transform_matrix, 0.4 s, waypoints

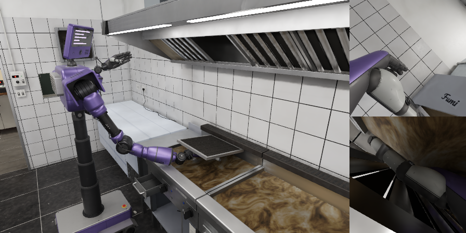R 950 -673 1052, 71 -1 70, 70 1 -71, 93, tips 203 93 84, 37 213 198, 7 212 198, -22 210 194, -54 204 162. L 657 436 1711, 61 -77 16, -70 -63 -34, 168, tips 26 19 216, 37 -182 218, 7 -183 219, -22 -184 213, -49 -181 180. Camera -252 -1957 1845, 51 80 -32, 84 -55 -3
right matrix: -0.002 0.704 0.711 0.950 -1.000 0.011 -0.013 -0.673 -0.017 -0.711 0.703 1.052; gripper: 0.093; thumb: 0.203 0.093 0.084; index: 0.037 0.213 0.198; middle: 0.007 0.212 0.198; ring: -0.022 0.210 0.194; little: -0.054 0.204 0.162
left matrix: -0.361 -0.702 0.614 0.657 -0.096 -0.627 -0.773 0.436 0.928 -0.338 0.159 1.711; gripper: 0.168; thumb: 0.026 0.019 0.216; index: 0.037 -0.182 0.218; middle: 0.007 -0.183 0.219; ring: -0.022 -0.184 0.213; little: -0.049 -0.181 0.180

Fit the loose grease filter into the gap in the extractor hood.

right matrix: 0.004 0.719 0.695 0.948 -1.000 0.009 -0.003 -0.674 -0.009 -0.695 0.719 1.057; gripper: 0.078; thumb: 0.203 0.089 0.089; index: 0.037 0.207 0.201; middle: 0.006 0.202 0.203; ring: -0.022 0.208 0.196; little: -0.053 0.204 0.162
left matrix: -0.361 -0.703 0.614 0.657 -0.096 -0.626 -0.774 0.435 0.928 -0.338 0.159 1.710
